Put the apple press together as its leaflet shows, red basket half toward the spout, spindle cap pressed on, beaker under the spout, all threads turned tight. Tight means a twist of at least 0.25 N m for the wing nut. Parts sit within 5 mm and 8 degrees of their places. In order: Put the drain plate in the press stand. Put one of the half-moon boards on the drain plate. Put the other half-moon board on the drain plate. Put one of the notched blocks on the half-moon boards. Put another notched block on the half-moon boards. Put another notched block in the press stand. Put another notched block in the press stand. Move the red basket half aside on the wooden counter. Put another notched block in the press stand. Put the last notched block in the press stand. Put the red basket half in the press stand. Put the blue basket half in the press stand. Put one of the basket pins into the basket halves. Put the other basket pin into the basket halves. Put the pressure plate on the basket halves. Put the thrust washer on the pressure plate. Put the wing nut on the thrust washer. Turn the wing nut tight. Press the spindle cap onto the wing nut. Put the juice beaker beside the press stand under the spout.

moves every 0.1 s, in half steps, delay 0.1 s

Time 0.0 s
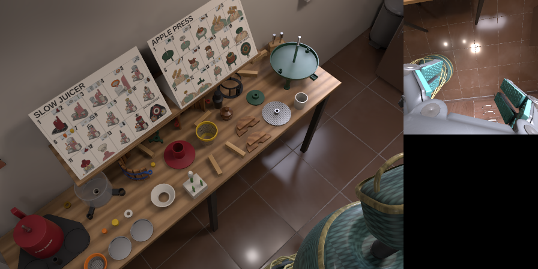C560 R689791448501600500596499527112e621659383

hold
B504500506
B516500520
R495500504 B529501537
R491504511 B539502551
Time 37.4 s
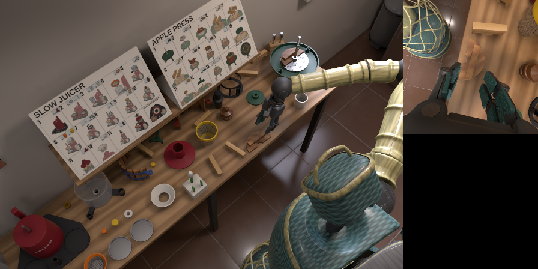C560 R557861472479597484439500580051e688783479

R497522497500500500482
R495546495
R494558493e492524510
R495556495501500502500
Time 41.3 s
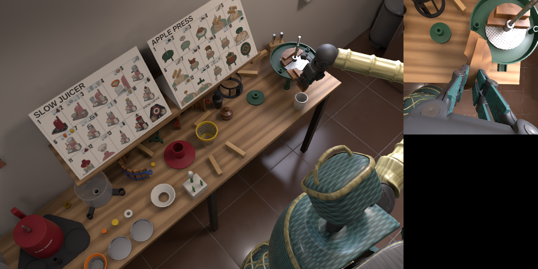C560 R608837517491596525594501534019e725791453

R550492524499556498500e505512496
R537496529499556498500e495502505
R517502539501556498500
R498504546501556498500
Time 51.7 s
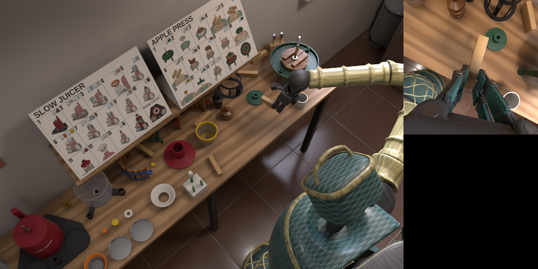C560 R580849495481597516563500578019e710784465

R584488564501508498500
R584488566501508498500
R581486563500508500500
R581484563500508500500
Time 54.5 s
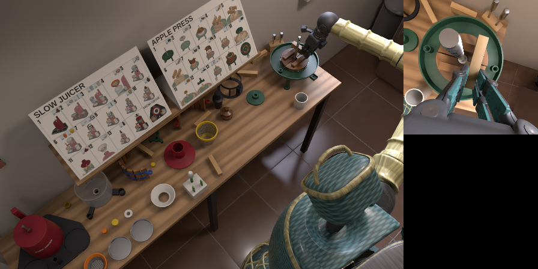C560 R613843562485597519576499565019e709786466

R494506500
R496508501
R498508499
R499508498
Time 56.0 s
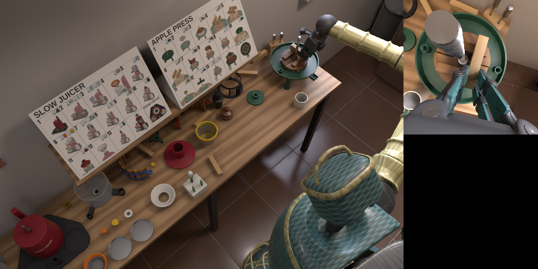C560 R613846562485597519576499565019e709787467

hold
hold
hold
R508492490
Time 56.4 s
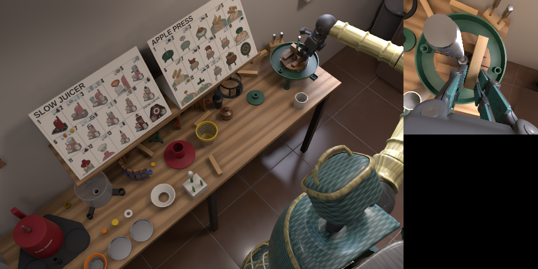C560 R612846562485597519576499565026e708787467

R518480474
R527470463
R530466457
R506472446
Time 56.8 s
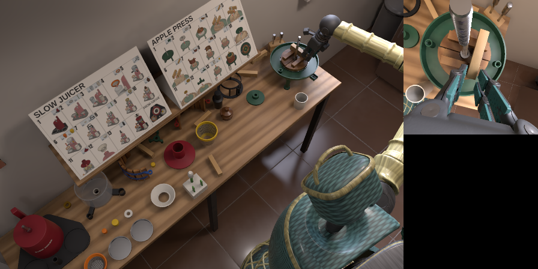C560 R617842556485597519576499565026e716789462

R467482432500502500500
R437488422499504498500
R425490417498504499526
R423490415498504501500e484488511
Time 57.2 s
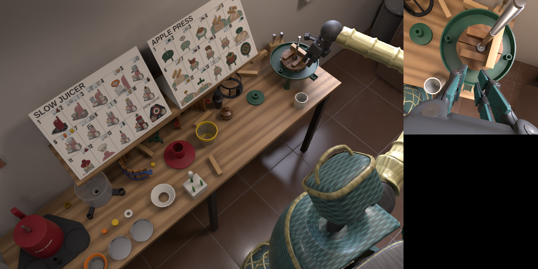C560 R610838542485597520577499563026e716787461

R423492415500506500500e481488514
R426494419e477482515
R428494420498504501500e468478519
R426494419498504501500
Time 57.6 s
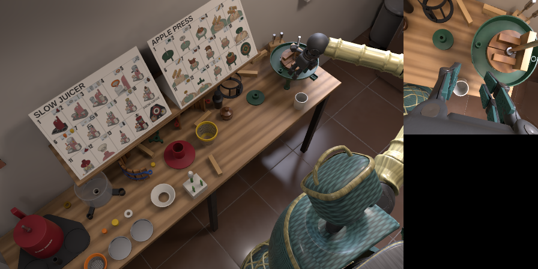C560 R593837524486597521580498560052e711783464

R423492417498504501500
R425492417498504501500
R425494417498504501500e449466524
R425494417498504501500e443468526
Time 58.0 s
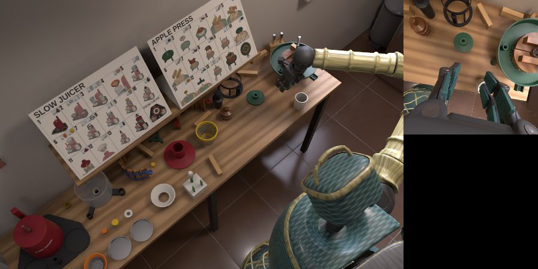C560 R577835506487597521582498557052e701775469

R425492417498504501500e438464525
R425492417498506501500e432458525
R426492419e428460524
R426492419498504501500e421458522
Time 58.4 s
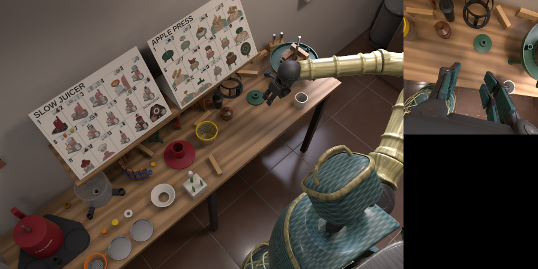C560 R561834488488597522584498554052e686766474

R426494419498504501500e416456519
R426496419500504500500e411456516
R425498417500504500500e407460515
R426504419498504501500e402464512
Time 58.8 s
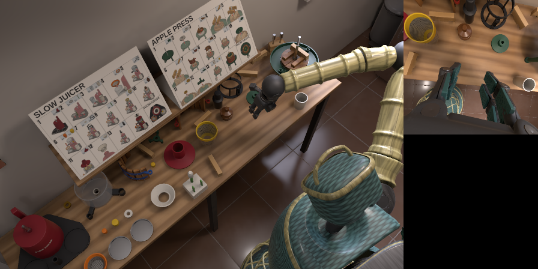C560 R545833470489597522586498551052e666757478

R428516420498504501500e397468510
R428526420498504501500e392476509
R431536423498504501500e390484507
R434546427499504502500e391494505
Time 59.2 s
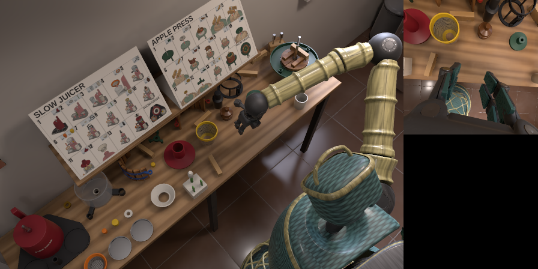C560 R527838450490597522588498547052e642751480

R437554430501504502500e389502503
R440560431500504500500e384510501
R440562431498504501500e385514496
R443562437e392518492
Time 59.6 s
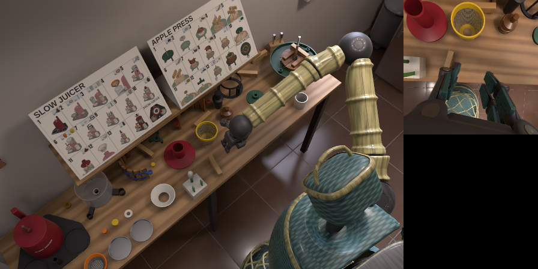C560 R515849437491597522589498545052e616752480

R446558440501502502500e398522491
R455546450501504502500e416522490
R468532465
R483518482
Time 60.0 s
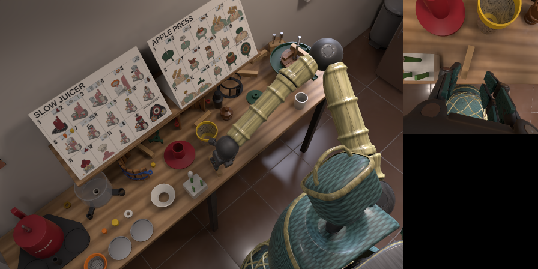C560 R505861425491597523591498542052e597755478

R494506493498500501500
hold
hold
hold
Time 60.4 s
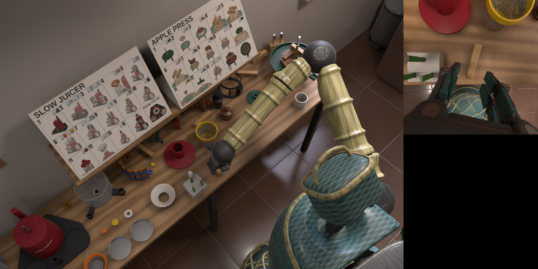C560 R503862423491597522591499542052e596756477

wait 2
R502502501
R503502503
hold
R500500500
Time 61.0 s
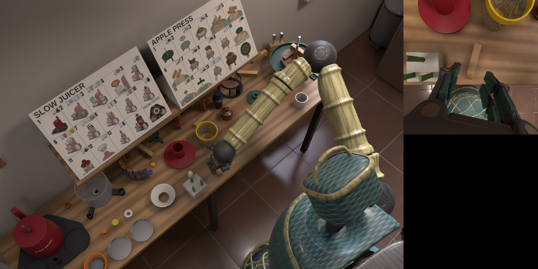C560 R504863424491597522591499542052e597756478

hold
R500500500500500500478
R500516500500498500500
R501538502502496499500e488522508
R501554504e484532511
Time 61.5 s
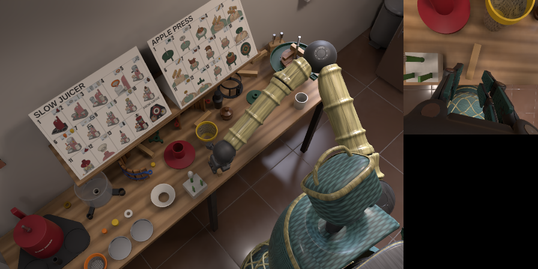C560 R504865424491597522590499543030e595758478

R501560504501498502500e484534509
R501552502501498502500e486530508
R502538501e489524505
R500522500
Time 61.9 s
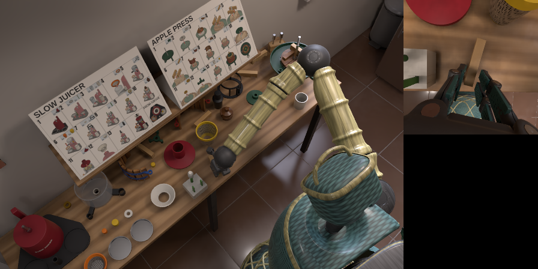C560 R504877425490597523589499545030e592765480

hold
hold
R500498500500500500477
hold
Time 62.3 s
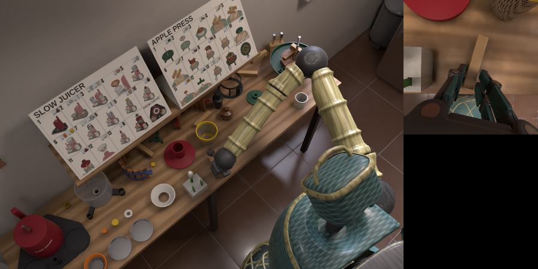C560 R504879425490597523589499545029e592765480

R500500500
hold
hold
hold
R500478500
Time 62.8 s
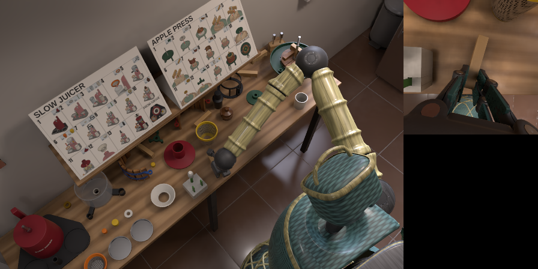C560 R504879425490597523589499545019e592765480

R501454502e517472495
R508432512500508500500e534462495
R515422525500516500500e549456497
R525416539500524500500e561454496
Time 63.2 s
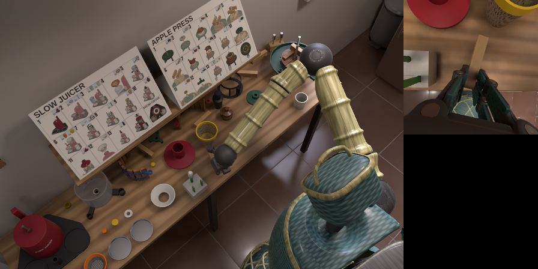C560 R505868427490597523591499541019e599758479

R530414548499530498500e570456497
R536420556499528498500e576462498
R543432565502522499500e585472501
R554452574502514499500e595486505
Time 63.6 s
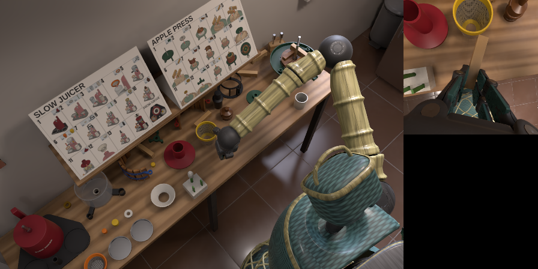C560 R514848440495597525598500521019e616750479

R559470579e600500508
R562484583500498500500e602512509
R563492584500494500500e604520509
R564496584502492499500e601526505
